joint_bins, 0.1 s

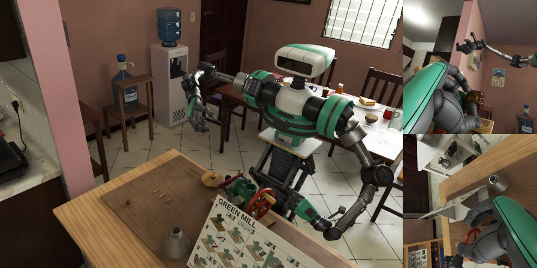R joints 115 65 -100 103 131 -48 79, 500 -112 460, -13 97 -23, 80 -3 -60, 33, tips 15 23 125, 24 71 125, 6 71 125, -10 40 66, -21 39 59. L joints -5 51 -19 86 164 -87 -75, 300 203 174, -34 -93 -12, -56 30 -77, 10, tips 17 -29 107, 18 -64 108, 6 -45 64, -10 -42 57, -21 -41 52. Torso joints 348. Base. Camera 1254 562 1026, -62 -59 -52, -71 71 4

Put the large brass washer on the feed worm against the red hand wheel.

128 128 128 128 128 128 128 87 128 128 128 128 128 128 128 128 128 128 128 128 128 128 128 121 120 138 129 125 136 138 0 128 128 128 128 128 128 128 128 128 128 128 128 128 128 128 128 128 128 128
